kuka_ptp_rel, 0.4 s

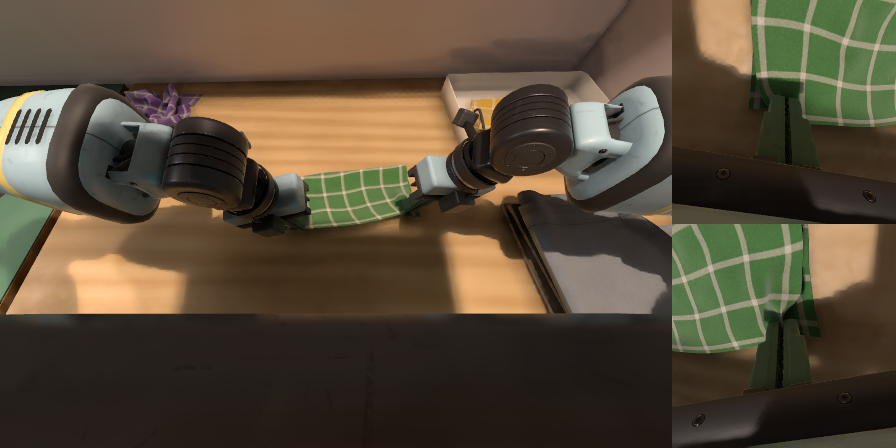R joints 111 51 -86 126 78 -69 66, 448 -136 831, 16 33 -93, 18 -93 -30, 2. L joints 116 38 -93 130 68 -72 100, 418 70 827, 22 -28 -94, 6 -95 29, 2. Torso joints 338. Base. Head 0 62. Camera 201 0 1220, 47 0 -88, 0 -100 0

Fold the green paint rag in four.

R: PTP_REL {A1 3.78, A2 -6.03, A3 -2.40, A4 0.13, A5 -3.74, A6 -11.36, A7 7.78}
R: GRIP(35.0)
L: PTP_REL {A1 3.58, A2 -6.94, A3 -1.52, A4 -3.29, A5 4.40, A6 -10.68, A7 3.24}
L: GRIP(34.4)
